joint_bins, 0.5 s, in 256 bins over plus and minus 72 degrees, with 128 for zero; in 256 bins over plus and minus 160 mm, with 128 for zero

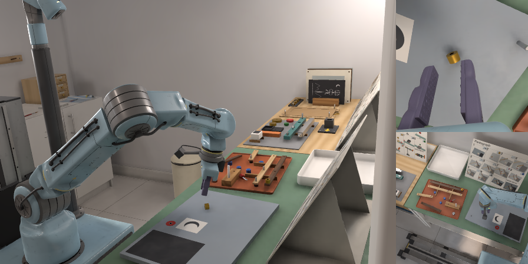R joints 5 50 70 104 -66 89 24, 401 290 81, -23 -12 -97, -48 87 1, 28. Torso joints 415. Base. Camera 890 -628 559, -46 84 -28, 89 46 -7

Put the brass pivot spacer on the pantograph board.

126 126 128 130 124 126 121 100 128 128 128 128
